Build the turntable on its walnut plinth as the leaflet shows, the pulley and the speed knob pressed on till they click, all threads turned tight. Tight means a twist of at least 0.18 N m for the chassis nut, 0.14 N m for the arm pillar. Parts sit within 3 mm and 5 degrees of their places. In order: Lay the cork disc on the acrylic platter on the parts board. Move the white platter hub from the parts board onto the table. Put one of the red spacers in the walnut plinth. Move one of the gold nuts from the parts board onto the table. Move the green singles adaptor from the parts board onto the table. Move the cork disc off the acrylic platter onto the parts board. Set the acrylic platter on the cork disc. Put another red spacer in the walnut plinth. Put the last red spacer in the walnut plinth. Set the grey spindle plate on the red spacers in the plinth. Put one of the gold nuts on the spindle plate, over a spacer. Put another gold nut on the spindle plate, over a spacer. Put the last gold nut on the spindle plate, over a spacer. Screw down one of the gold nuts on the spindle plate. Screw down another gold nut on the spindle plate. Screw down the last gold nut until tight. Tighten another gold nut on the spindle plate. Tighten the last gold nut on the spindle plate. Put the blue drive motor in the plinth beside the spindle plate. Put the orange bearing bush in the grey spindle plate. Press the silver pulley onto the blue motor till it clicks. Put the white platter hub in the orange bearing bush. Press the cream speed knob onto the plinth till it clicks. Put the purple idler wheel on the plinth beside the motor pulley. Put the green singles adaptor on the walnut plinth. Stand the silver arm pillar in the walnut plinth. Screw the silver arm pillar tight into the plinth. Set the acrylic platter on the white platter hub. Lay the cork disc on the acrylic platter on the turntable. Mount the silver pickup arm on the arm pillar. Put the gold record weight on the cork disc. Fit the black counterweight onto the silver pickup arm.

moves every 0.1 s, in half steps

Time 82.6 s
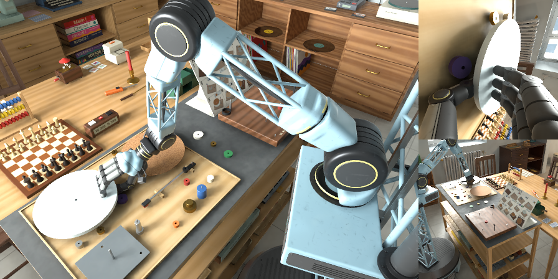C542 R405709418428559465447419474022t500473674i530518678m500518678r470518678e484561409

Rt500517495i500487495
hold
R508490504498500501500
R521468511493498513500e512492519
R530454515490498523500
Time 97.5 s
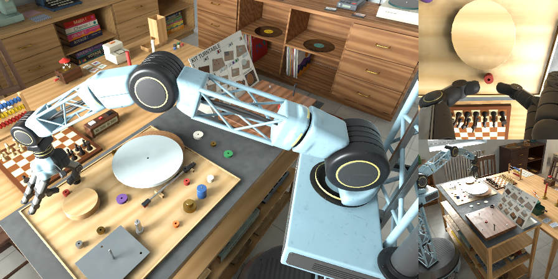C542 R365708419501600500430501428031t500472658i530622659m500526660r470622659e468590401

hold
R500516500
R497540500
R496546501
R496526501
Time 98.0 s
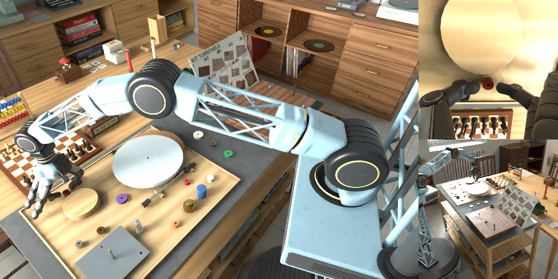C542 R364716419501600500430501428031t500472658i530622659m500526660r470622659e466595402

hold
hold
hold
Rt500504500i500502498m500497500r500502498
Rt500505500m500495500
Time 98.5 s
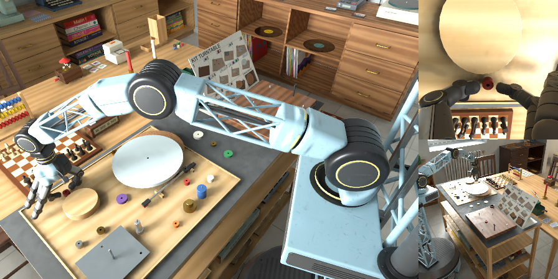C542 R364716419500600500430500428028t500473658i530622660m500525660r470622660e466596402

hold
Rt500504500i500503497m500495500
Rt500503500m500495500
Rt500503500m500495500
Rt500503500m500495500
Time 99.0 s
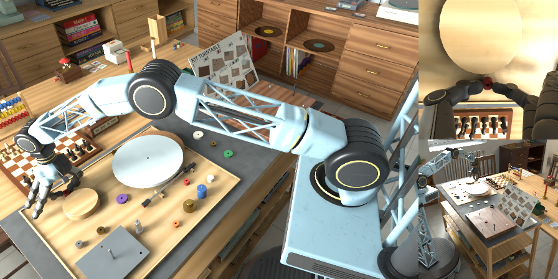C542 R364716419500600500430500428016t500478658i530621660m500518660r470621660e466596402

Rt500504500m500495500
Rt500501498i500503497m500497498
Rt500503497i500499500m500493496r500499500
Rt500505496i500496504m500490494r500495504
Ri500494505m500491495r500493506
